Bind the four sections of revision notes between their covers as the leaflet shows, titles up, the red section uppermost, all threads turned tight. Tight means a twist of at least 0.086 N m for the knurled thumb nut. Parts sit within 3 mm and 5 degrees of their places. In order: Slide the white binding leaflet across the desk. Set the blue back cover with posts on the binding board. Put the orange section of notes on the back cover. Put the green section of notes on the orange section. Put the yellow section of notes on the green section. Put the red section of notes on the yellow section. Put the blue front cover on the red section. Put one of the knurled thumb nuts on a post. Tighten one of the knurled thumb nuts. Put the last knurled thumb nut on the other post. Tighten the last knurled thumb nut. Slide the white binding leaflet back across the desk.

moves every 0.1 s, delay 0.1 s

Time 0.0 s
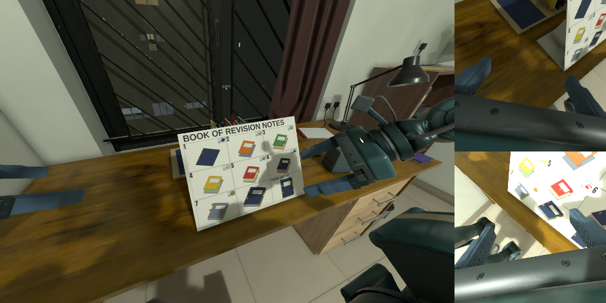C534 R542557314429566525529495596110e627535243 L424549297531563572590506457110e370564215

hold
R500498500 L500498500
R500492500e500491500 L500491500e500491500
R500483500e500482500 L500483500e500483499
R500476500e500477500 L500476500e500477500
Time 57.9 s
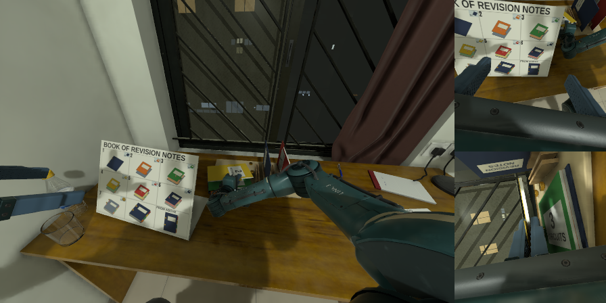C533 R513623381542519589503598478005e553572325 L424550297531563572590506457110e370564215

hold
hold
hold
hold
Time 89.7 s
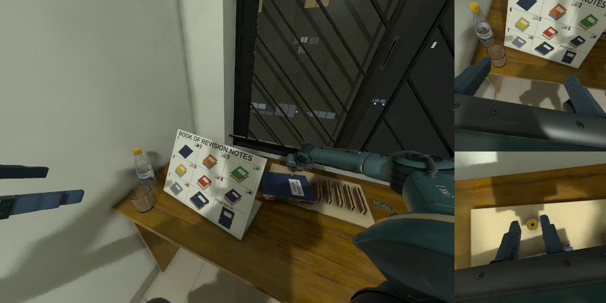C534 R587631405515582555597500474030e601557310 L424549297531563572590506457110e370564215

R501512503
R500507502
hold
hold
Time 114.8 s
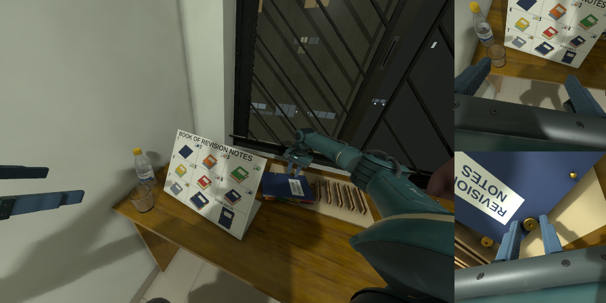C534 R579629391500600500418500557029e589562317 L424550297531563572590506457110e370564215

R500500500500444500500
R500500500500444499500
R500500500500445499500
R500500500500445500500
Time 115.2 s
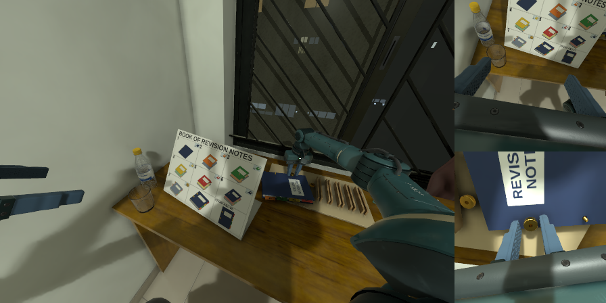C534 R579629391500600500401500489029e589561317 L424549297531563572590506457110e370564215

R500500500500445500500
R500500500500445499500
R500500500500444499500e500497501
R500500500500444500500
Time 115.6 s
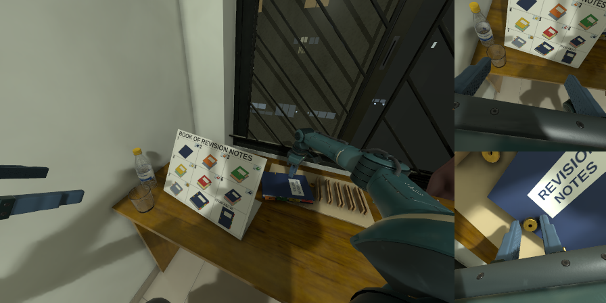C534 R579629391500600500448500414029e589561318 L424549297531563572590506457110e370564215

R500500500500445500500
R500500500500444500500
R500500500500444500500
R500500500500445499500
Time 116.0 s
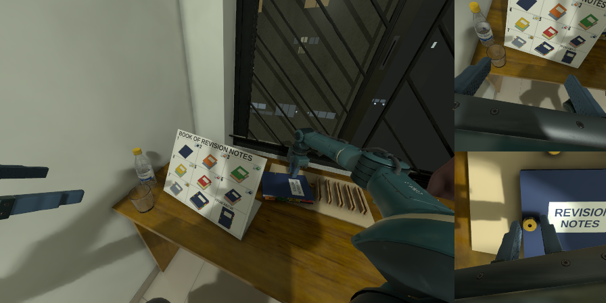C534 R579628391500600500528500404029e589560318 L424549297531563572590506457110e370564215

R500500500501445499500e502497500
R500500500501445500500
R500500500500447500471
R500500500500459500500
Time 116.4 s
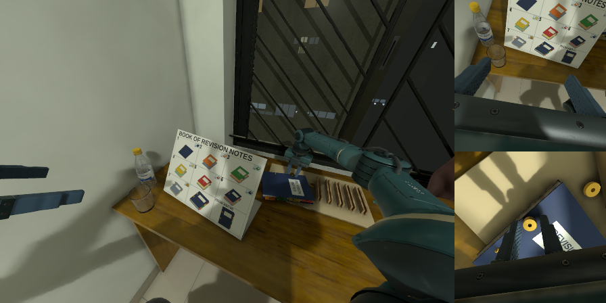C534 R579629391500600500589500453027e589560318 L424549297531563572590506457110e370564215

R500500500500473500500
R500500500500487500500
hold
hold
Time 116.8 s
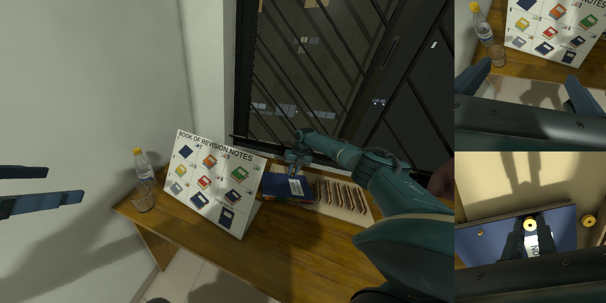C534 R579629391500600500599500486019e589560318 L424549297531563572590506457110e370564215

R500500500500500500500
hold
R500500500500504500500
R500500500500512500500
R500500500500526500500
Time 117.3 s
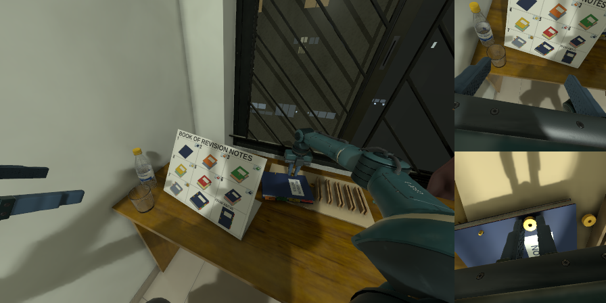C534 R579629391500600500598500479019e589560318 L424549297531563572590506457110e370564215

R500500500500542500500
R500500500500551500500e501498499
R500500500500555500500
R500500500500556501500
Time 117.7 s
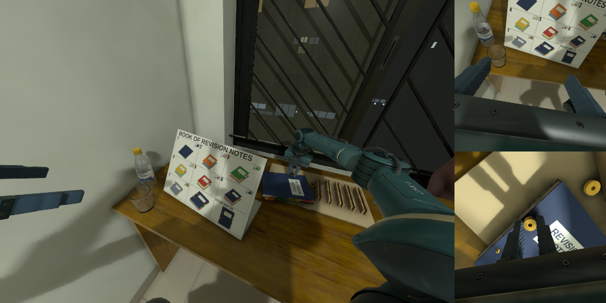C534 R579628391500600500561500421019e589560318 L424549297531563572590506457110e370564215

R500500500500555501500
R500500500500555501500
R501500500500555500500e500499500
R501500500500556500500
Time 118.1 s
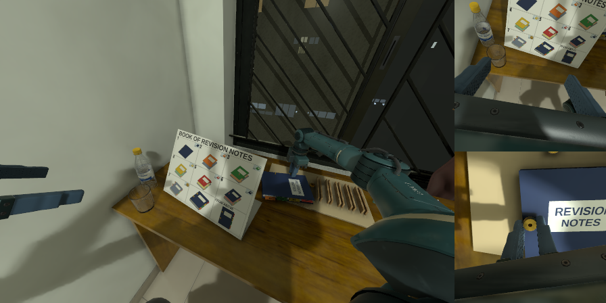C534 R579628391500600500495500400019e589561318 L424549297531563572590506457110e370564215

R501500499500556501500
R500500499500555501500
R500500499499555500500
R500500500499556500500e498498501
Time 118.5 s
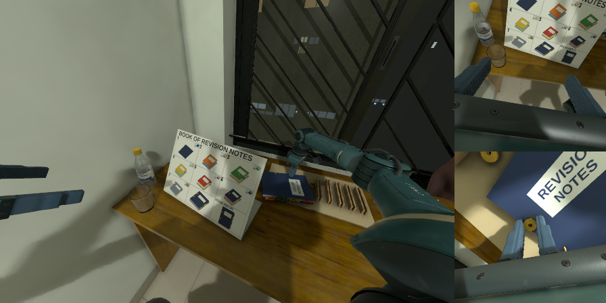C534 R579629391500600500418500443019e589561317 L424549297531563572590506457110e370564215

R500500500500556501500
R500500500500555501500
R500500500500555501500
R500500500500555501500
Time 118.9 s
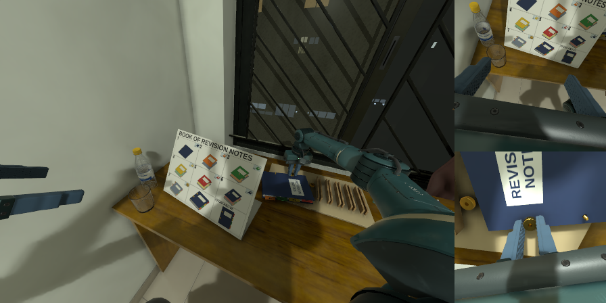C534 R579629391500600500402500522019e589561317 L424549297531563572590506457110e370564215

R500500500500556501500
R500500500500555501500e500500500
R500500500500555501500
R500500500500556501500
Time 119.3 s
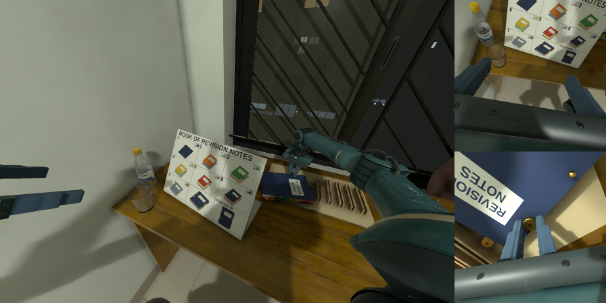C534 R579629391500600500449500586019e589562318 L424549297531563572590506457110e370564215

R500500500500556500500
R500500500500556500500e501498499
R500500500500556500500
R500500500500555500500
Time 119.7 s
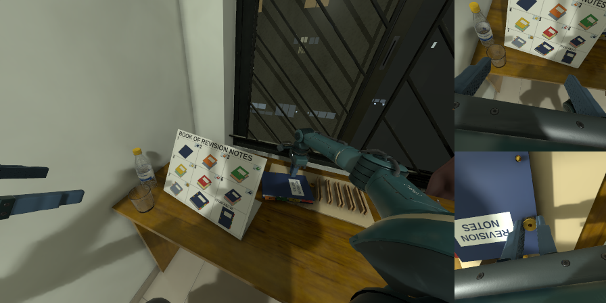C534 R579629391500600500528500596019e589562318 L424549297531563572590506457110e370564215

R500500500500555500500
R500500500500547500500
R500500500501534500500
R500500500501520500500
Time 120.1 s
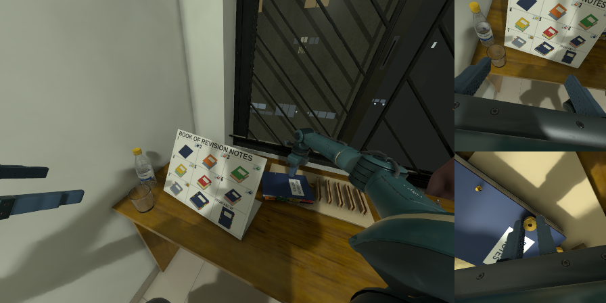C534 R579629391500600500582500558019e589563317 L424549297531563572590506457110e370564215

R500500500500508500500
hold
hold
hold
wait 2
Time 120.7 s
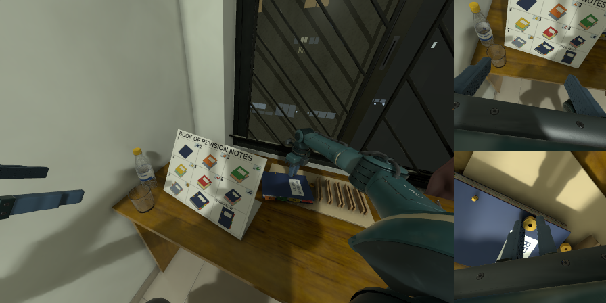C534 R579629391500600500586500552019e589563317 L424549297531563572590506457110e370564215

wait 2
R500501500500492500510
R500501500500481500500
R500501500500466500500
R500500500500453500500e501496501
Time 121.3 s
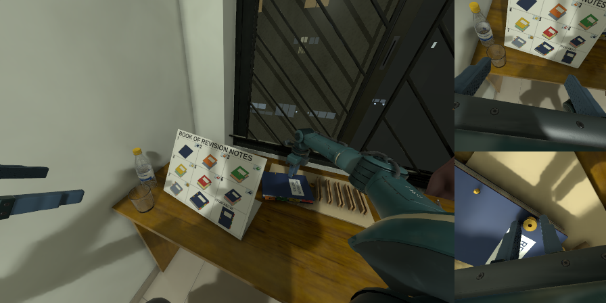C534 R579629391500600500568500573029e589563317 L424549297531563572590506457110e370564215

R500500500500446500500
R500499500500445500500
R500500500500445500500
R500500500500444499500
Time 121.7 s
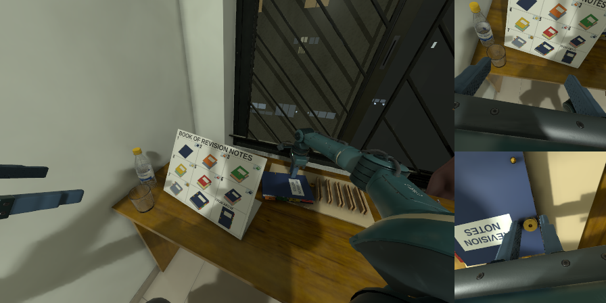C534 R579629391500600500495500600029e589562317 L424549297531563572590506457110e370564215

R500500500500444499500
R500500500500445500500
R500500500500445500500e501496500
R500500500500444500500
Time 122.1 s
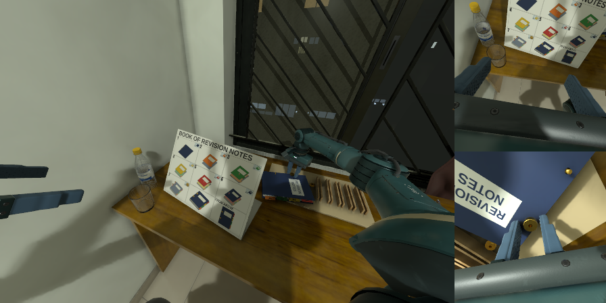C534 R579629391500600500424500565029e589561317 L424549297531563572590506457110e370564215

R500500500500444500500
R500500500500444500500
R500500500500445499500
R500500500500445499500
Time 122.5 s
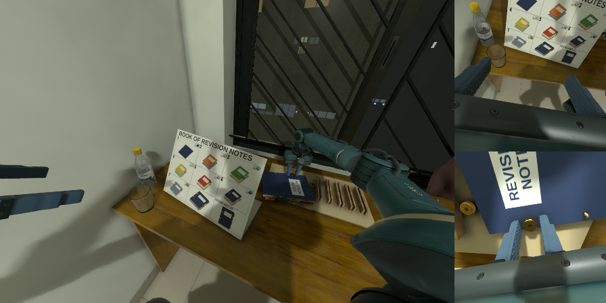C534 R579629391500600500401500489029e589561317 L424549297531563572590506457110e370564215

R500500500500444500500
R500500500500445500500e501496500
R500500500500445500500
R500500500500445500500
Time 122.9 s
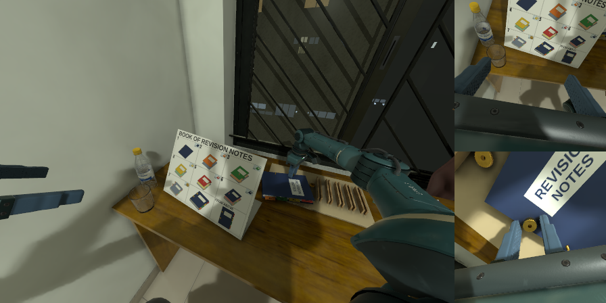C534 R579629391500600500440500420029e589560318 L424549297531563572590506457110e370564215

R500500500500445500500
R500500500501444499500
R500500500501444499500
R501500500500445499500
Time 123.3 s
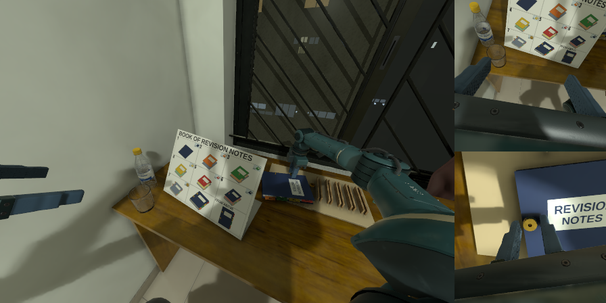C534 R579629391500600501518500402029e590561317 L424549297531563572590506457110e370564215

R500500500500445500500e500497501
R500500500500445500500
R500500500500444500500
R500500500500447499471
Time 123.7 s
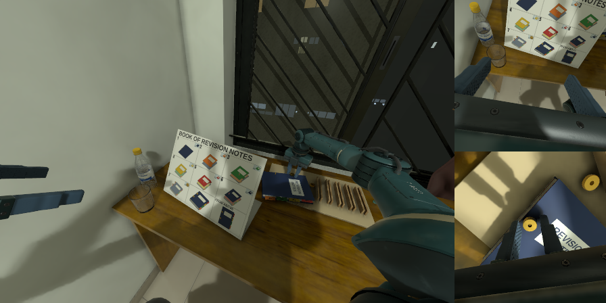C534 R579629391500600500584500445029e589560318 L424549297531563572590506457110e370564215

R500500500500459499500
R500500500500473500500
R500501500500487500500
hold
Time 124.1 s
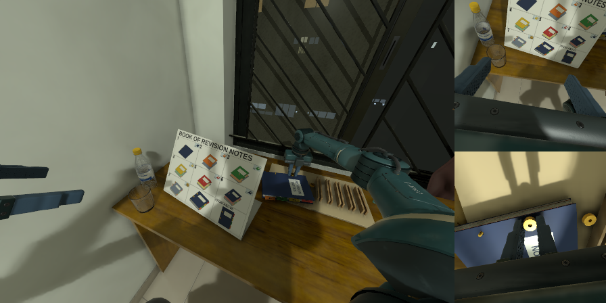C534 R579629391500600500599500486019e589560318 L424549297531563572590506457110e370564215

hold
R500501500500509500500
R500501500500519500500
R500501500500534501500e501498500
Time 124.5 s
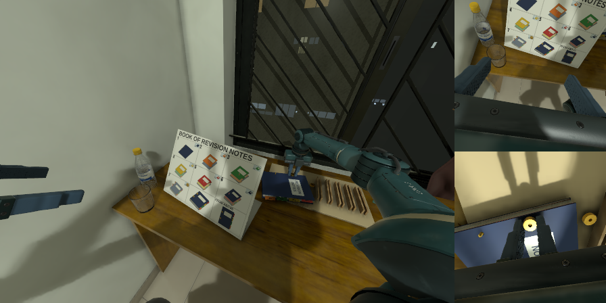C534 R579629391500600500597500477019e589560318 L424549297531563572590506457110e370564215

R500501500500547501500
R500500500500554500500
R500500500500555500500
R500500500500555501500
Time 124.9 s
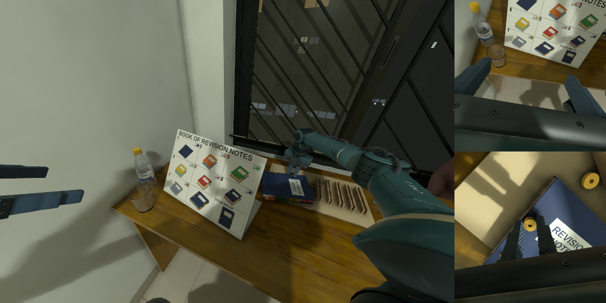C534 R579629391500600500553500415019e589560318 L424549297531563572590506457110e370564215

R500500500500556501500
R500500500500556501500e500499501
R500500500500555500500
R500500500500555500500
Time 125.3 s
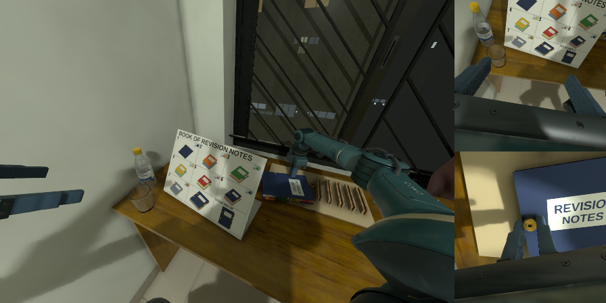C534 R579629391500600500474500403019e589560318 L424549297531563572590506457110e370564215

R500500500500556501500
R500500500500555501500
R500500500500555501500e500500501
R500500499500555501500
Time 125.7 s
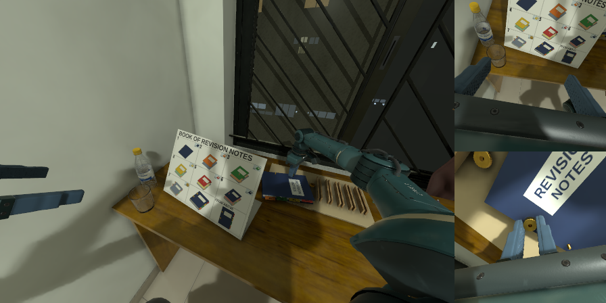C534 R579629391500600501412500453019e589561317 L424549297531563572590506457110e370564215

R500500499500555501500
R500500499499556501500
R500500499499556501500e498500502
R500500500500555501500
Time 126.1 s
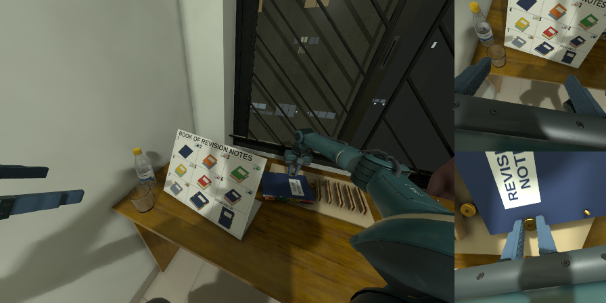C534 R579629391500600500405500532019e589561317 L424549297531563572590506457110e370564215

R500500500500555501500
R500500500500556501500
R500500500500555501500e501498499
R500500500500556501500
